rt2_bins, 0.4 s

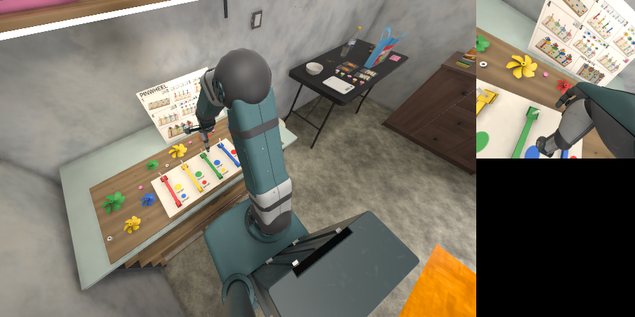R 517 32 110, -33 11 -94, 93 -14 -34, 44, tips 16 4 123, 15 84 119, 6 44 74. Base. Camera 1 138 752, 48 -27 -84, -49 -87 0

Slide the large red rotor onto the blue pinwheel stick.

0 119 79 141 126 114 107 203 129 140 119 129 117 126 128 128 128 128 128 128
